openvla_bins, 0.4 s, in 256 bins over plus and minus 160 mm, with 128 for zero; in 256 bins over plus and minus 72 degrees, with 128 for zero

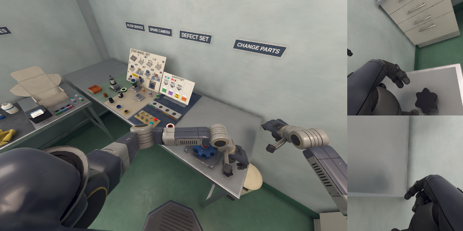R 520 99 618, 54 44 72, -30 -70 65, 39, tips 15 10 124, 15 84 125, 7 43 74, -10 40 66, -21 40 59. L 279 237 553, 3 69 73, -99 -9 12, 49, tips 15 -15 124, 24 -79 126, 6 -79 125, -10 -40 66, -21 -39 59. Base. Camera 1511, 0 -68 -73

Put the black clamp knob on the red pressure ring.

128 128 128 128 128 128 103 128 128 128 128 128 128 128 128 128 128 128 128 128 128 128 128 133 131 128 128 129 133 128 128 128 128 128 128 128 128 128 128 128 128 127 128 128 128 128 128
